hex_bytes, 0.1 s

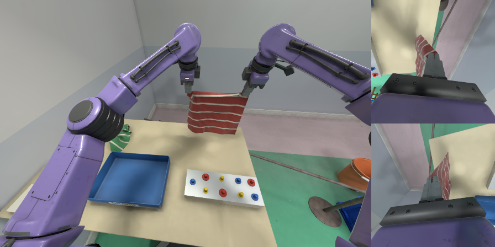R 262 277 479, 3 95 30, -10 31 -95, 2. L 12 278 506, 3 95 30, 9 -31 95, 1. Base. Head 3 44. Camera 1396, 0 70 72, 100 0 0

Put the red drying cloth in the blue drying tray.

80680F86D85480780EF9B7F77FD8657A07FF7F2FD2800800800800800
